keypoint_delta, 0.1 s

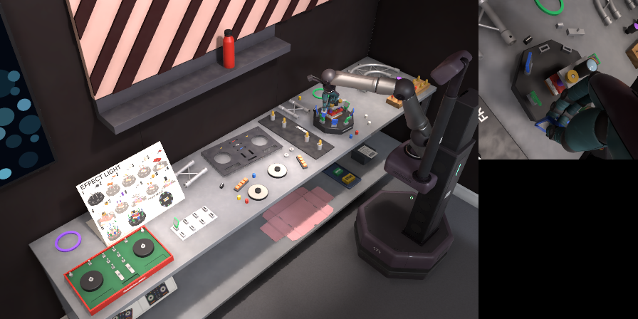R 443 1412 1982, -11 97 -21, 45 24 86, 1, tips 14 37 125, 23 54 125, 5 53 125, -11 43 56, -22 42 51. Base. Camera 1588, -1 67 75, 100 1 0

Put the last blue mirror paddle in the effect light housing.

R502495505503501503498499496t500514495i499494497m500492496r500500500l500500500 B500500500
